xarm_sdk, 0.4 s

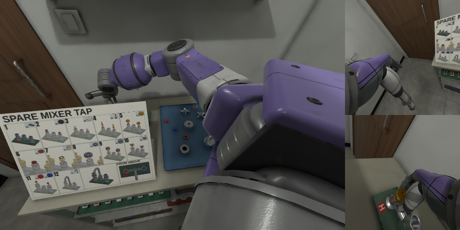R 647 -326 88, -1 -1 -100, 94 -35 -1, 44, tips 15 17 125, 24 76 125, 7 77 125, -10 40 66. L 401 291 319, 0 0 -100, -100 0 0, 96, tips 15 12 123, 21 -106 124, 4 -106 125, -13 -107 122. Base. Head -60 43. Camera 123 -72 485, 37 -64 -68, -86 -51 0
right.set_servo_cartesian([647.0, -325.9, 87.6, -179.5, 0.7, 69.8])
right.set_gripper_position(394)
right.move_thumb(15.1, 16.8, 124.6)
right.move_index(23.6, 76.1, 125.3)
right.move_middle(6.7, 76.5, 125.4)
right.move_ring(-10.1, 40.1, 65.7)
left.set_servo_cartesian([401.3, 290.6, 319.2, -179.9, -0.2, -90.0])
left.set_gripper_position(850)
left.move_thumb(15.1, 12.0, 123.1)
left.move_index(21.1, -105.7, 124.2)
left.move_middle(4.0, -106.2, 125.3)
left.move_ring(-12.5, -106.9, 121.5)
base.move(0.0, 0.0, 0.0)
head.move(-59.5, 42.5)

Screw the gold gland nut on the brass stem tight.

right.set_servo_cartesian([648.0, -326.1, 89.2, -180.2, 0.0, 94.2])
right.set_gripper_position(179)
right.move_thumb(15.2, 24.9, 124.6)
right.move_index(23.5, 68.9, 125.3)
right.move_middle(6.7, 71.8, 125.4)
right.move_ring(-10.0, 40.1, 65.3)
left.set_servo_cartesian([401.5, 290.9, 319.4, -179.9, -0.2, -90.0])
base.move(0.2, 0.1, 0.0)
head.move(-59.4, 42.5)
